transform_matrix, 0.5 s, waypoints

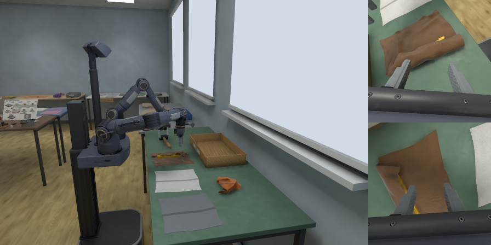R 547 -131 143, 0 0 -100, -26 -97 0, 47. L 444 100 136, -6 -75 -66, -86 37 -36, 65. Base. Camera 312 -1622 688, 17 95 -25, 99 -17 0
right matrix: 0.967 -0.255 0.004 0.547 -0.255 -0.967 0.000 -0.131 0.004 -0.001 -1.000 0.143; gripper: 0.047
left matrix: -0.512 -0.857 -0.055 0.444 -0.543 0.373 -0.752 0.100 0.665 -0.355 -0.657 0.136; gripper: 0.065
base: 0.000 0.000 0.000

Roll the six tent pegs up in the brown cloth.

right matrix: 0.893 -0.451 -0.002 0.561 -0.451 -0.893 0.001 -0.140 -0.002 0.000 -1.000 0.136; gripper: 0.044
left matrix: -0.817 -0.576 -0.040 0.428 -0.420 0.640 -0.644 0.068 0.396 -0.509 -0.764 0.144; gripper: 0.055
